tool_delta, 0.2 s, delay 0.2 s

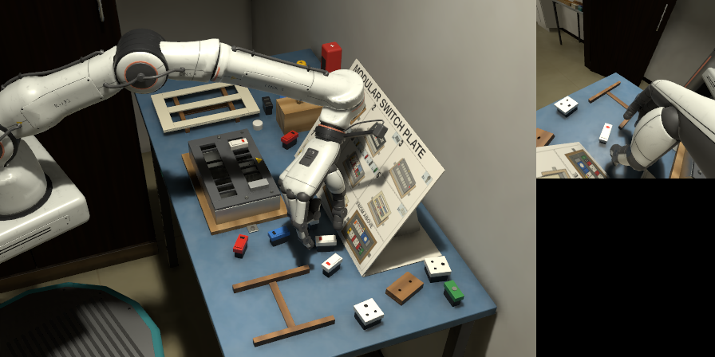R 109 1066 1006, 20 94 -28, -78 -2 -63, 38, tips 21 25 176, 22 108 178, 9 61 105, -14 57 94, -30 55 85. Base. Camera 1155, 0 67 74, 100 1 0

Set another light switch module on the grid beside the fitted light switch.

R523505541501509492500t500500500i500500500m501500499r500500500l500500500 B500500500
